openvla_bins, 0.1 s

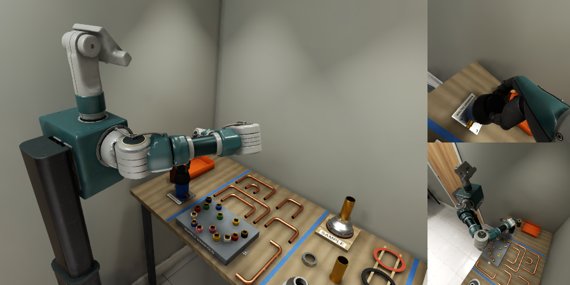R -151 121 1267, -6 89 46, -79 -33 53, 37, tips 15 20 124, 25 72 126, 6 72 125, -10 43 56, -22 42 51. Base. Camera 1711, 5 -88 -47

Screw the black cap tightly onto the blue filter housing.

128 128 128 128 128 128 58 126 123 131 128 131 129 128 131 129 128 128 128 128 128 128 128 128 128
